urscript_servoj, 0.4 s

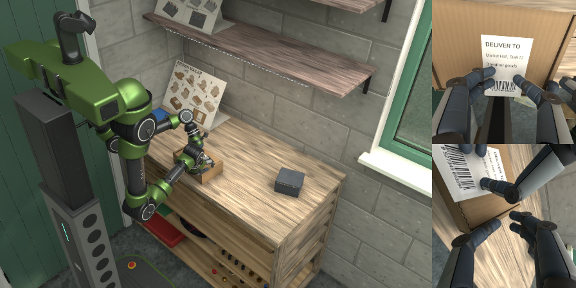R joints -7 -11 115 11 -90 14, 515 -149 959, 78 9 -62, 62 -24 75, 14, tips 0 -14 144, 12 17 147, -12 16 147. L joints -25 18 84 37 -87 113, 525 -57 951, 0 0 -100, -9 -100 0, 30, tips 0 24 146, 12 -23 147, -12 -23 147. Torso joints 741. Camera -544 -1165 2274, 58 53 -62, 67 -74 0
servoj([-0.1160, -0.1980, 1.9986, 0.1998, -1.5680, 0.2478]) # right
rq_move(227) # right
set_thumb([0.000, -0.014, 0.144]) # right
set_index([0.012, 0.017, 0.147]) # right
set_middle([-0.012, 0.016, 0.147]) # right
servoj([-0.4317, 0.3195, 1.4626, 0.6508, -1.5226, 1.9671]) # left
rq_move(195) # left
set_thumb([0.000, 0.024, 0.146]) # left
set_index([0.012, -0.023, 0.147]) # left
set_middle([-0.012, -0.023, 0.147]) # left
set_torso([0.741])

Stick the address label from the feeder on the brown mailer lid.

servoj([-0.1177, -0.1968, 1.9879, 0.1969, -1.5603, 0.2483]) # right
rq_move(189) # right
set_thumb([0.000, -0.033, 0.148]) # right
set_middle([-0.012, 0.017, 0.147]) # right
servoj([-0.4308, 0.3243, 1.4508, 0.6518, -1.5176, 1.9621]) # left
rq_move(194) # left
set_index([0.012, -0.024, 0.147]) # left
set_middle([-0.012, -0.023, 0.146]) # left
